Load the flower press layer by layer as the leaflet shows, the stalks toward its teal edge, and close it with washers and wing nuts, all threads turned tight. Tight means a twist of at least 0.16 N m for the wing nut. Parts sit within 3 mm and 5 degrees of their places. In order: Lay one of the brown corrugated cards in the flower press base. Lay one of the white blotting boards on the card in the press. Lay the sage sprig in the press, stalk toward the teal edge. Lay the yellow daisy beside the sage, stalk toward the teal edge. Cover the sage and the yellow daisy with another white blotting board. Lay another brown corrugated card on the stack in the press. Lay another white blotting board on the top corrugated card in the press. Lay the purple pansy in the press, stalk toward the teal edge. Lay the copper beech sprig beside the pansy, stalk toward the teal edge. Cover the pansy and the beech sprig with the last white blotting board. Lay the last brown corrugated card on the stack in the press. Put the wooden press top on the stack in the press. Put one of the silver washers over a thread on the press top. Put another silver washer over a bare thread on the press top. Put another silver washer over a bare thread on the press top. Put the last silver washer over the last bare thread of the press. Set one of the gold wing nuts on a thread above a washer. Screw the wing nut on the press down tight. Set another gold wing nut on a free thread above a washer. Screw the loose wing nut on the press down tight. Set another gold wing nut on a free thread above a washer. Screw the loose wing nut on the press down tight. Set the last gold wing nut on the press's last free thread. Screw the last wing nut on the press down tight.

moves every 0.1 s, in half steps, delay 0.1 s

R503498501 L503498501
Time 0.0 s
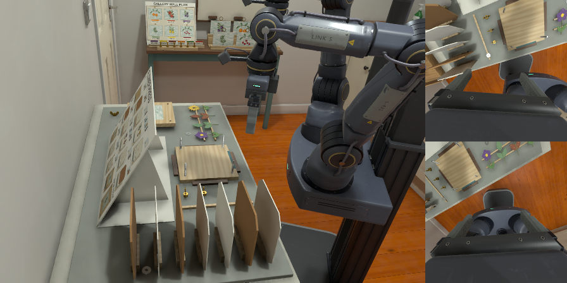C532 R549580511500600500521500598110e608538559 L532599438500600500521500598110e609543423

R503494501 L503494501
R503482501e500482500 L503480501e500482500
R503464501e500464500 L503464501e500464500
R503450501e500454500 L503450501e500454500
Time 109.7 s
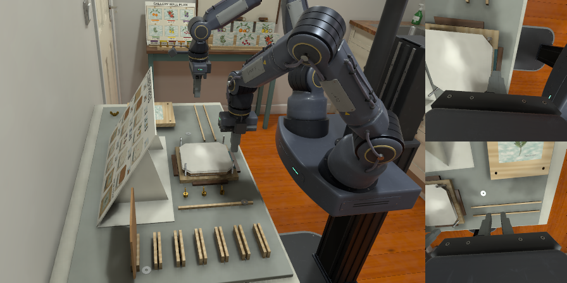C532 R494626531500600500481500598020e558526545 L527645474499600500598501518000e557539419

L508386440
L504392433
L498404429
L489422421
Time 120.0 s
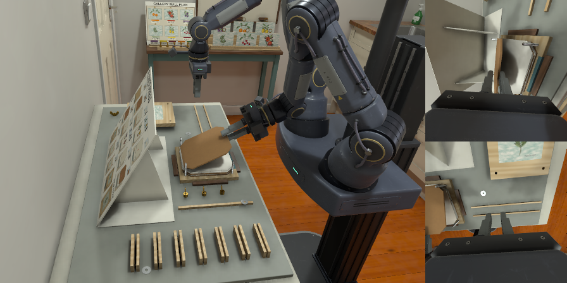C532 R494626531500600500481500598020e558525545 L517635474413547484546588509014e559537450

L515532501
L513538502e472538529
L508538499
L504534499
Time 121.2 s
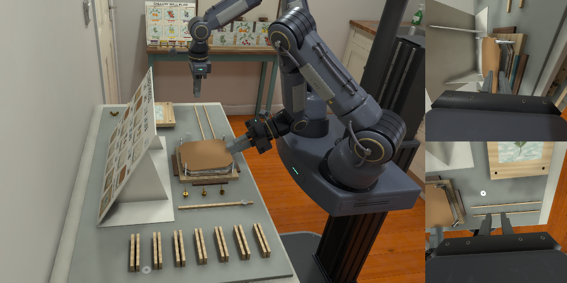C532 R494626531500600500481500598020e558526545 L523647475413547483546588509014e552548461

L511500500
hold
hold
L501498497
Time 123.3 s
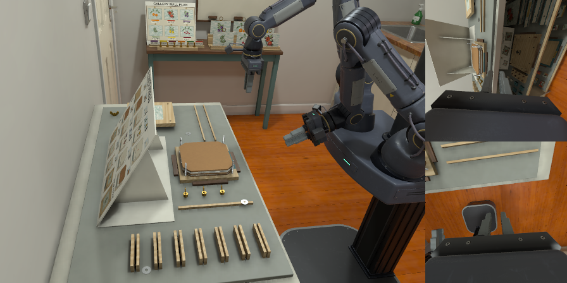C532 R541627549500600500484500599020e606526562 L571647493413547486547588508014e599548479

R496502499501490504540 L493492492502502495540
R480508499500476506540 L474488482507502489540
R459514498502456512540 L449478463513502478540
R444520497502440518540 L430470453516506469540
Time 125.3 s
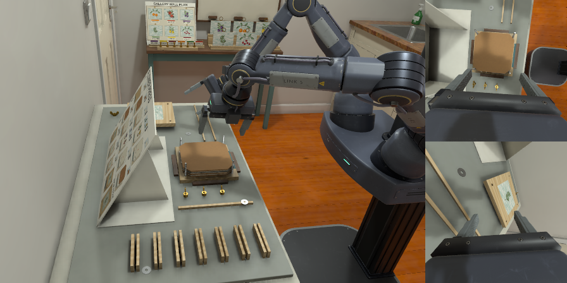C532 R486643548414549485449415515080e575547555 L513619455487593534598507520109e595557411

R445512500524488549500 L488492491502502493500
R468506501514494533500
R487500500505498515500
hold
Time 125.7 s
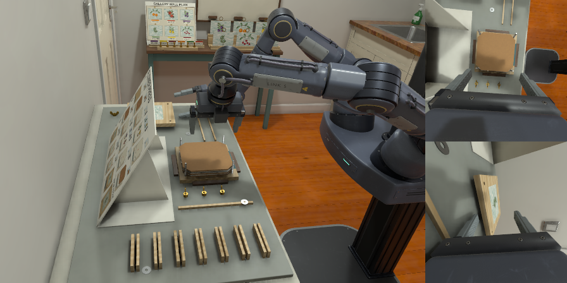C532 R474646547404519482481402497080e563564548 L509617452494593537598500518109e590563415

R502498499
hold
hold
hold
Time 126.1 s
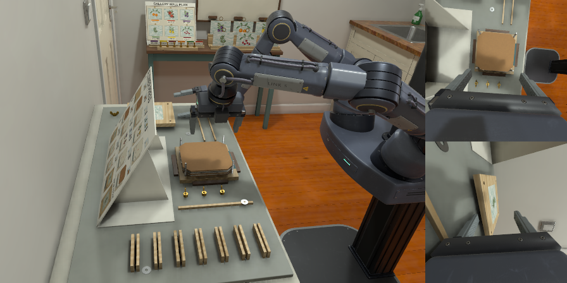C532 R473646547403518482482402497080e563565548 L509617452493593536598500518109e590563415

hold
hold
R501496502 L503498501
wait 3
R497500499
R496500499
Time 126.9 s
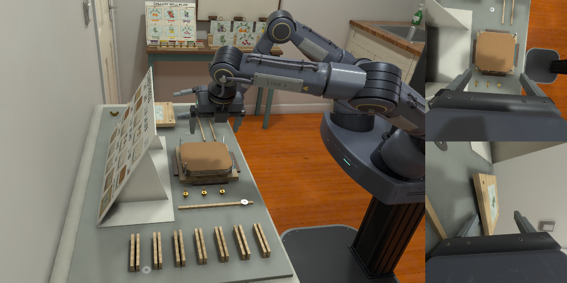C532 R473646548403518482482402497080e563565548 L509617452493593536598500518109e590563415

R493502498
R490504497
R486504496
R485502499
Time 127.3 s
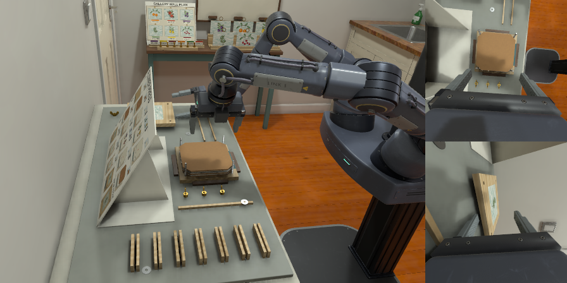C532 R471647547403518482482402497080e562567548 L509617452493593536598500518109e590563415

R484500497
R482500496
R483500495
R489500498 L503500501
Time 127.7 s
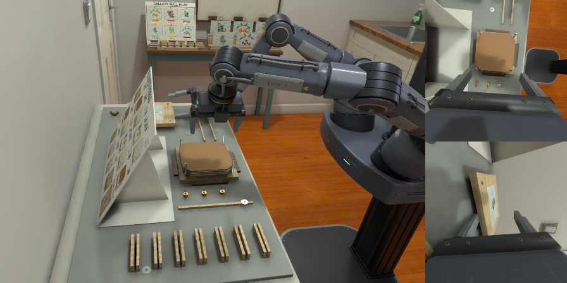C532 R467647547403518482482402497080e561568548 L509617452493593536598500518109e590563415

hold
R498500501500500500460
R503500501500500500460
R503500501500500500460
hold
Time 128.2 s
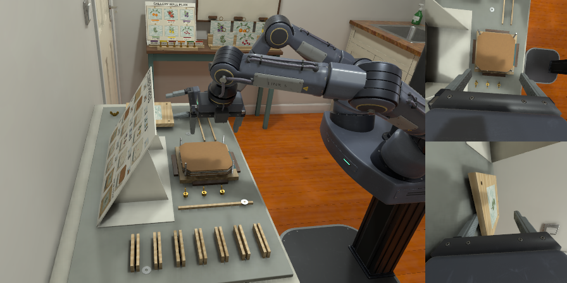C532 R466647546403518482482402497080e561569548 L509617453493593536598500518109e590563415

hold
R500496500500500500460
R502494499500500500460
R502496499500500500460
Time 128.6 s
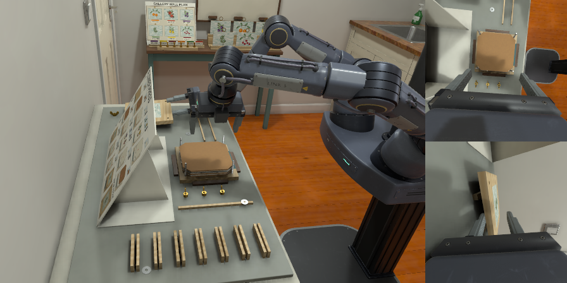C532 R466648546403519482482402496047e561569548 L509617453493593536598500518109e590563415

hold
hold
hold
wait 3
R504490499
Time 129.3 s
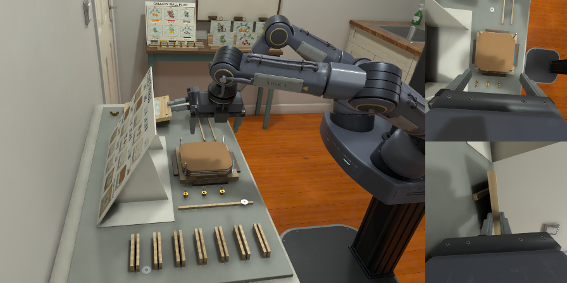C532 R466648546403518482482402496015e561569548 L509617453493593536598500518109e590562415

R504484501
R506472500
R507462502
R506466500499500504500
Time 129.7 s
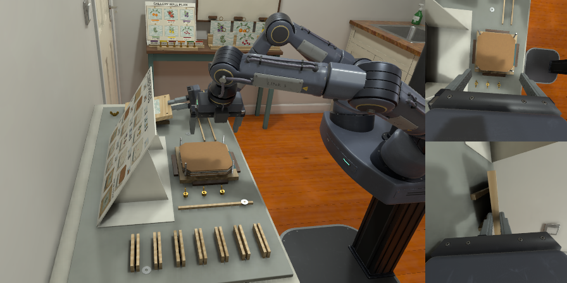C532 R466645546404520482480402496015e562566548 L509617453493593536598500518109e590562415

R504474501
hold
R502492499499500504500
hold
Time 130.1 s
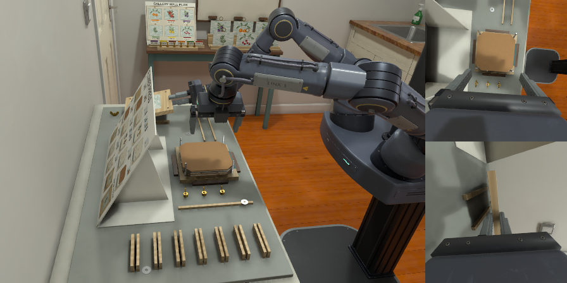C532 R467641547404519482481402496015e564563548 L509617453493593536598500518109e590562415

hold
hold
R510494503499500504500
R519492506
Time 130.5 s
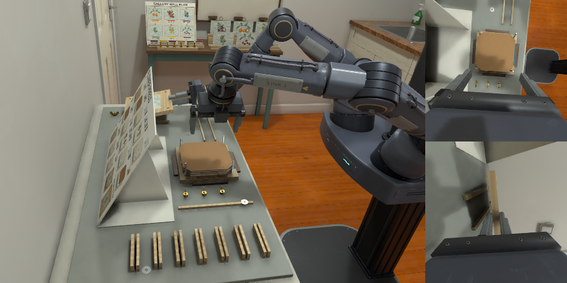C532 R467641546403519482482402496015e564563548 L509617453493593536598500518109e590562415

R536490511498500507500
R550488514499500509500
R569486520497500510500
R580482522498500511500
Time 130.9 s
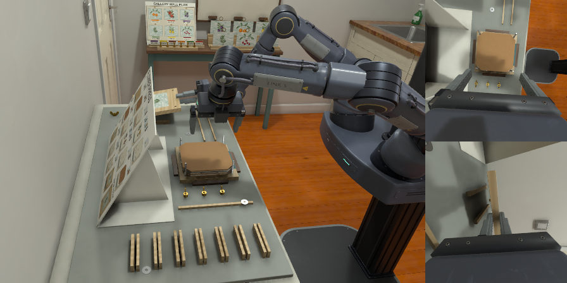C532 R475639549403515482485401497015e565561549 L509617453493593536598500518109e590562415

R588484520498500511500
R585484512498500511500
R578486498498500511500
R570490482499500509500
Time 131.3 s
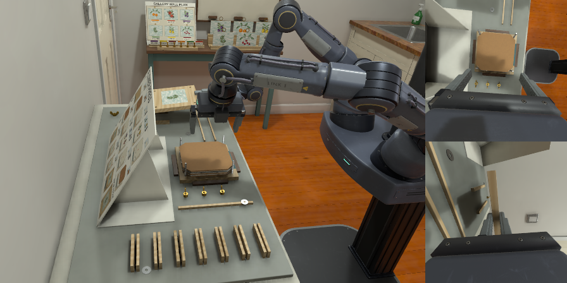C532 R493637553402508482492400499015e568557553 L509617453493593536598500518109e590562415

R561492461498500507500
R555494444498500507500
R543496425500500506500
R537498413500498506500
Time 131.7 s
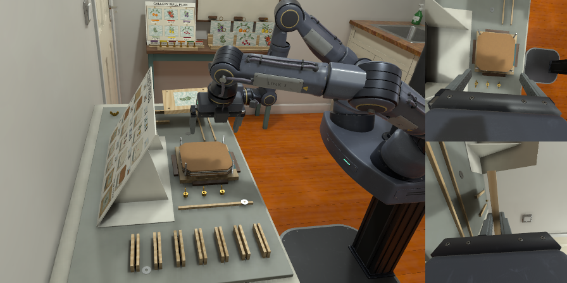C532 R505636544402504482496400500015e569555550 L509617453493593536598500518109e590563415

R532500406
R532500404499498504500
R530500405499500504500
R532500404498498507500
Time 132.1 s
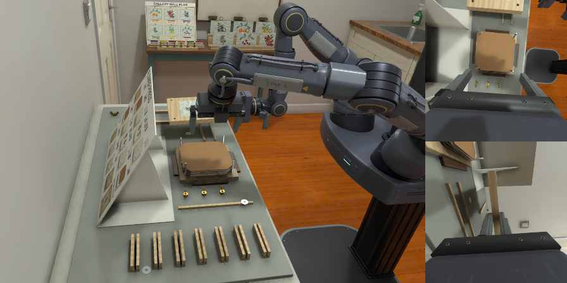C532 R512636525402502482498400499015e568557539 L509617453493593536598500518109e590563415

R530500406
R529500409
R527500414499498504500e505510454
R526500417
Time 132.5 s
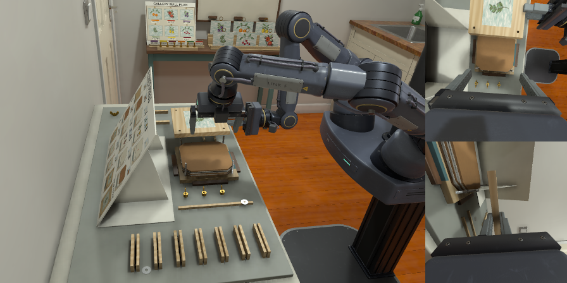C532 R518637505402500482500400500015e569559527 L509617452493593536598500518109e590563415

R521502427
R518502432
R516502439
R515502441
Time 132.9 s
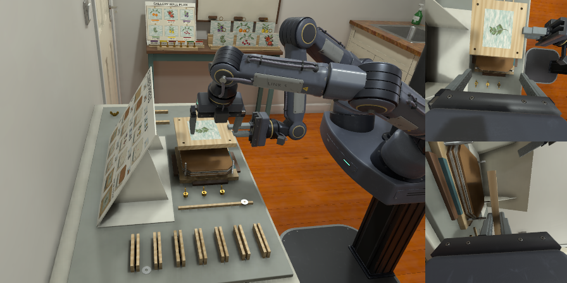C532 R522638489402500481500400500015e571562517 L509617452493593537598500518109e590563415

R513502447499500504500
R512504449
R509502461
R507500472
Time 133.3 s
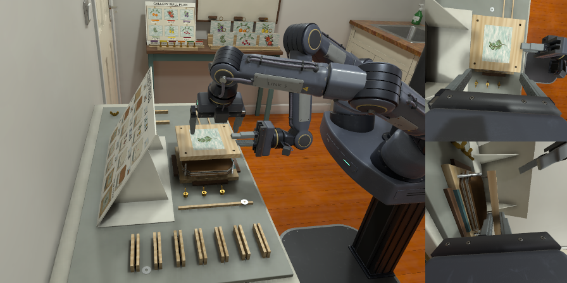C532 R524639479402499482501400500015e573565510 L509617452493593537598500518109e590563415

R504498486
Re495504504
hold
hold
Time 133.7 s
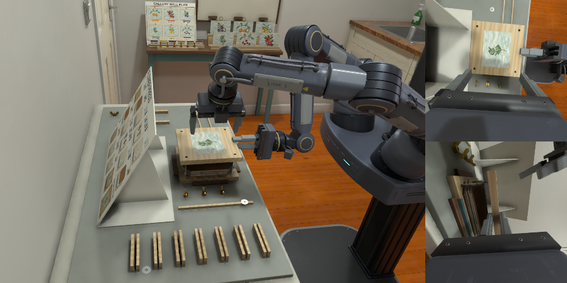C532 R524640475402499481501400500015e574566508 L509617452493593537598500518109e590563415

L503498501
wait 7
R501500502
R501502502498500505500
R501504502
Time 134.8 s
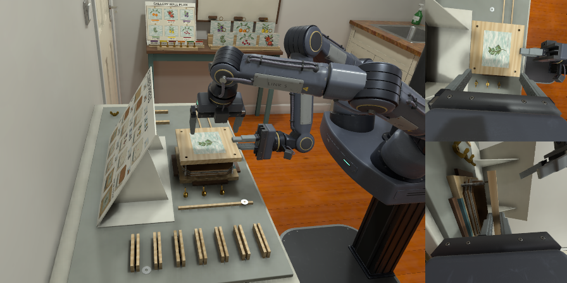C532 R524640475402499481501400500015e574566508 L509617452493593537598500518109e590563415

R501506502
R501506502
R501508502
R501508502
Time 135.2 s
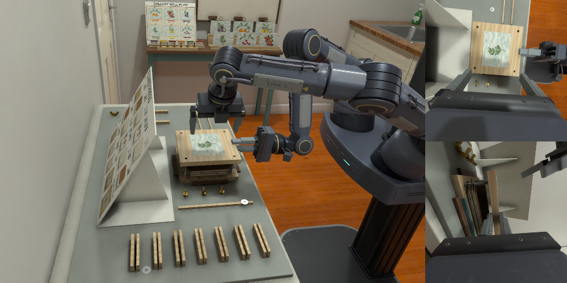C532 R524642475402498481502400501015e573568507 L509617452493593537598500518109e590563415

R503508501
R503506501
R503506501
R501504502
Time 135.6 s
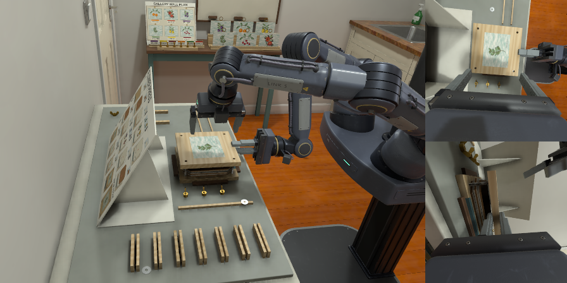C532 R524644475402498481502400501015e573570506 L509617452493593537598500518109e590563415

R501502502
hold
hold
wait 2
R503496501500500500500
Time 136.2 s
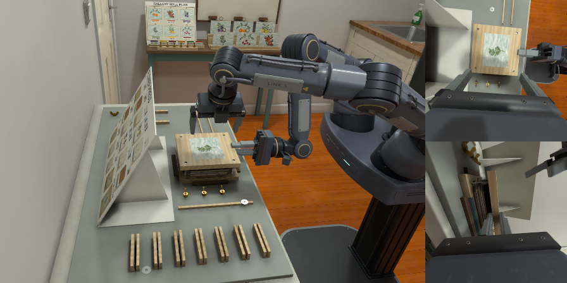C532 R524645475402498481502400500015e572572506 L509617452493593537598500518109e590563415

R503496501501500496500
R503496501500500494500
R501498502501500496500
R501500502501500496510
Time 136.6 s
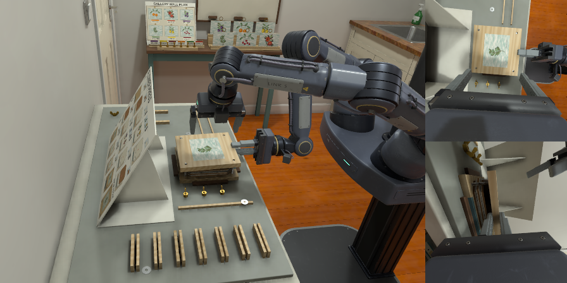C532 R524645475402502481498400500015e573569507 L509617452493593537598500518109e590563415

R501498502501500497503
R503496501
R504496501
R507498502499500503527
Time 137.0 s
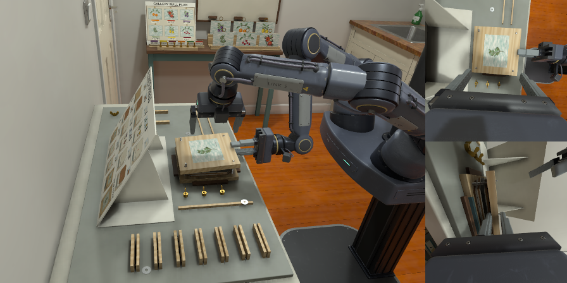C532 R524645475402505481495400499025e573568508 L509617452493593537598500518109e590563415

hold
hold
R503498501
hold
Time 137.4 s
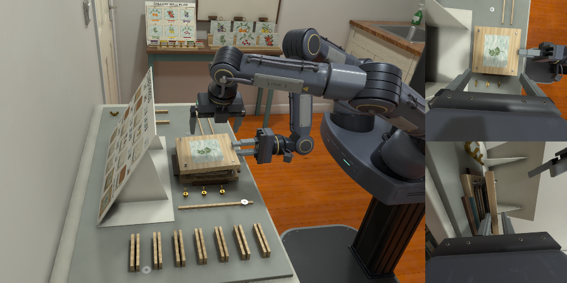C532 R525645475402504481496400499024e573568507 L509617452493593537598500518109e590563415

hold
hold
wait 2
R510498503 L514500497499490498460
R521496505e499500503 L528504490496476495460
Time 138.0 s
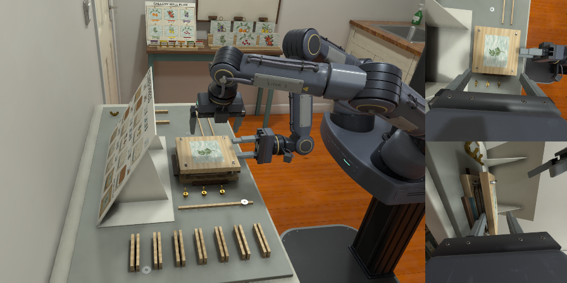C532 R525645475402504481496400499046e573568507 L509617452493593537598500519109e590563415

R534488507e503492501 L551506477493458492460
R541476513499500498474e506478506 L572510470492442488500
R538462525498496488500e510444535 L585512465490432484460
R530456542497490473500e515412578 L589514464490430482460
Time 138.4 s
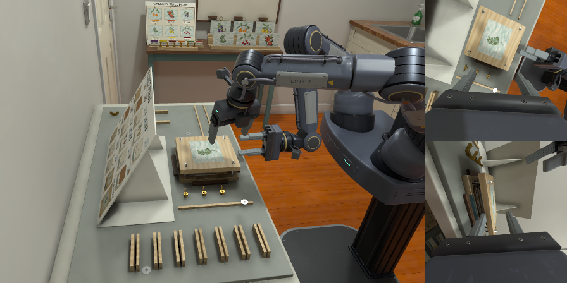C532 R532642477402506481494400500046e574566508 L521619447489595528586495551084e600553409

R517464566495482457500e523388630 L586512467490430482460
R510478581495478444500e540382673 L583512466490432484460
R508486588500478441500e562394692 L578512470490438484462
R510488588503480444500e588412677 L575512471491442486500
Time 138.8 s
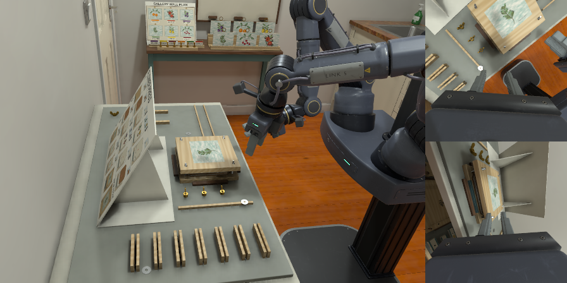C532 R535636491412536469463407500020e578545532 L538622439489598516550492586037e615540409

R511486585507482447500 L571510473491444486500
R512486587513484447500 L572510470491444486500
R511486591518488445500 L572510470491444486500
R513488585518492449500 L562508476493452487500
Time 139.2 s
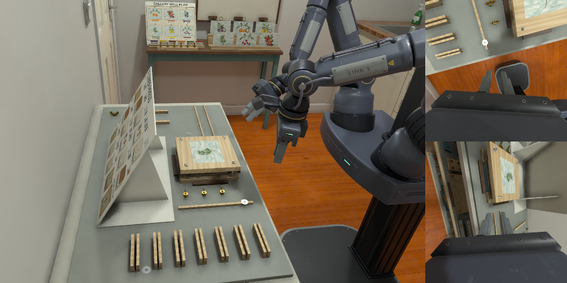C532 R537633509436568463431428487020e599529562 L553625433494600506510495599020e624533412

R512486570516496456500 L545506482495466491500
R511486560517500464500e532482465 L530504489496478495500
R508488559518502468500 L524502491496482495500
R510488575524506460500 L519500493499486496500
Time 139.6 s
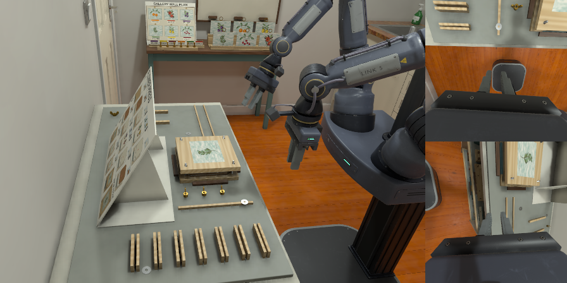C532 R539631522458586470415451479020e613523560 L561626430498600501488498599020e629530413

R513482595532510448500 L510500499499494498500
R511478598534512447500
R510480581531512457500
R509490550520508474500
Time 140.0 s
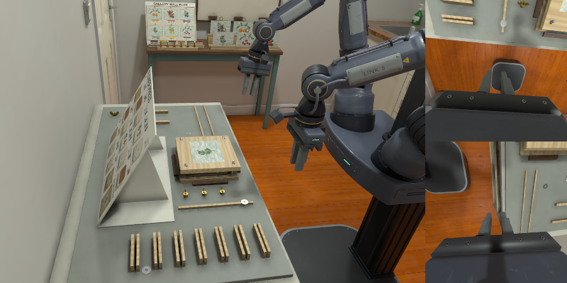C532 R541627543491599493403490479020e611523555 L563626429500600500482500598020e630530414

R505496520511504488500
hold
R502500499
hold
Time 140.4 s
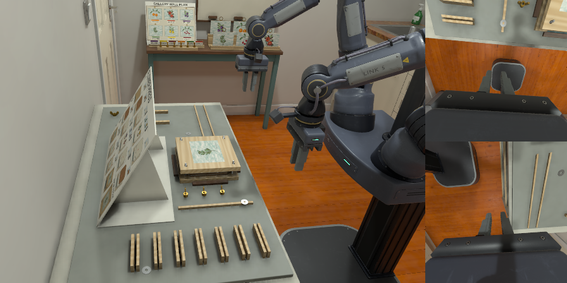C532 R542626548500600500402500482020e607524552 L563626429500600500482500598020e630530414

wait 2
B503501500
B513502500
B528504500
B542506501
